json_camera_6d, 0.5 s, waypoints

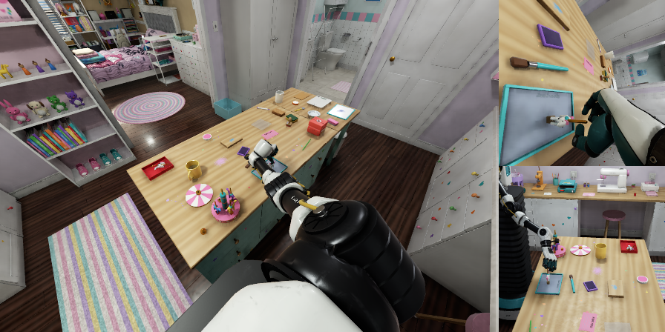R 139 -39 990, 46 59 66, -5 -73 69, 10, tips 17 29 106, 18 65 107, 6 44 74, -10 40 66, -21 39 59. Base. Head -44 47. Camera 801, -1 -68 -73
{"arm": {"position": [0.139, -0.039, 0.990], "rotation": [-0.885, 0.352, 0.305, -0.052, -0.725, 0.686], "gripper": 0.010, "thumb": [0.017, 0.029, 0.106], "index": [0.018, 0.065, 0.107], "middle": [0.006, 0.044, 0.074], "ring": [-0.010, 0.040, 0.066], "little": [-0.021, 0.039, 0.059]}, "base": [0.000, 0.000, 0.000], "head": [-0.762, 0.813]}

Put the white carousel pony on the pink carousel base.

{"arm": {"position": [0.139, -0.038, 0.989], "rotation": [-0.885, 0.352, 0.305, -0.052, -0.725, 0.686], "gripper": 0.002, "thumb": [0.017, 0.035, 0.106], "index": [0.018, 0.060, 0.107], "middle": [0.006, 0.044, 0.075], "ring": [-0.010, 0.040, 0.067], "little": [-0.021, 0.039, 0.060]}, "base": [0.000, 0.000, 0.000], "head": [-0.761, 0.812]}
